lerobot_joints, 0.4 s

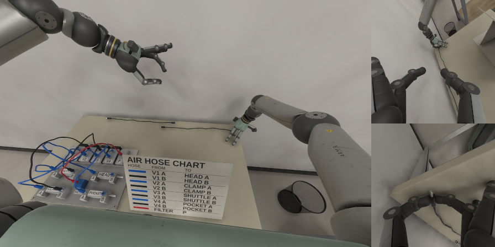R joints 78 23 -113 39 -54 25 -45, 684 -269 851, 6 23 -97, -94 35 2, 6, tips 0 -13 128, 23 102 130, 0 10 130, -23 91 139. L joints 115 62 -93 106 -51 36 122, 563 149 1321, 21 -76 -61, -74 29 -61, 30, tips 0 25 145, 23 -102 129, 0 -23 146, -23 -103 129. Torso joints 831. Base. Head 6 49. Camera 133 9 1555, 65 7 -76, 10 -99 0
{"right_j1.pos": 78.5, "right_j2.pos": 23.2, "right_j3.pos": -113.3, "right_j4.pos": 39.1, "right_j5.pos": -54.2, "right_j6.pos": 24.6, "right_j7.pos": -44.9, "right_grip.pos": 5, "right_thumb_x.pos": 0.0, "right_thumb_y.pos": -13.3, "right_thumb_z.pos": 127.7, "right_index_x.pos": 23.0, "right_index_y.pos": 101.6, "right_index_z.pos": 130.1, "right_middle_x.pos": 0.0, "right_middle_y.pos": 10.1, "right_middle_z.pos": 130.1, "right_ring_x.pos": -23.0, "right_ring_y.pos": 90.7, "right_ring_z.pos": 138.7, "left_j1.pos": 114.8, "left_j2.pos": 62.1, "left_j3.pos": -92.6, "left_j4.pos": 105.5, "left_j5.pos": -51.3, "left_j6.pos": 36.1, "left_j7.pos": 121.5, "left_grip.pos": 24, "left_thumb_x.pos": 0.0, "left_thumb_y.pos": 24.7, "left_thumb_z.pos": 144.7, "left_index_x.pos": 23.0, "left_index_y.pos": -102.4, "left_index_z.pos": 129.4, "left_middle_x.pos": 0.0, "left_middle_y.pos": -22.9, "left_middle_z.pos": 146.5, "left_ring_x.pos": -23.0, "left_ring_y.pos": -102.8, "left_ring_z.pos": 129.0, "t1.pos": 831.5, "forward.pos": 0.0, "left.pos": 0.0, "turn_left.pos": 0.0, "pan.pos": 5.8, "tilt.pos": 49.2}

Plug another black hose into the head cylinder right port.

{"right_j1.pos": 78.7, "right_j2.pos": 24.3, "right_j3.pos": -112.5, "right_j4.pos": 41.2, "right_j5.pos": -53.7, "right_j6.pos": 22.9, "right_j7.pos": -44.5, "right_grip.pos": 0, "right_thumb_x.pos": 0.0, "right_thumb_y.pos": 0.5, "right_thumb_z.pos": 119.4, "right_index_x.pos": 23.0, "right_index_y.pos": 95.9, "right_index_z.pos": 135.0, "right_middle_x.pos": 0.0, "right_middle_y.pos": -12.9, "right_middle_z.pos": 113.7, "right_ring_x.pos": -23.0, "right_ring_y.pos": 85.6, "right_ring_z.pos": 141.7, "left_j1.pos": 114.8, "left_j2.pos": 62.0, "left_j3.pos": -92.6, "left_j4.pos": 105.4, "left_j5.pos": -51.3, "left_j6.pos": 36.1, "left_j7.pos": 121.5, "left_grip.pos": 24, "left_thumb_x.pos": 0.0, "left_thumb_y.pos": 24.8, "left_thumb_z.pos": 144.7, "left_index_x.pos": 23.0, "left_index_y.pos": -101.9, "left_index_z.pos": 129.6, "left_middle_x.pos": 0.0, "left_middle_y.pos": -23.0, "left_middle_z.pos": 146.4, "left_ring_x.pos": -23.0, "left_ring_y.pos": -102.1, "left_ring_z.pos": 129.1, "t1.pos": 831.3, "forward.pos": 0.0, "left.pos": 0.1, "turn_left.pos": 0.0, "pan.pos": 5.9, "tilt.pos": 49.1}
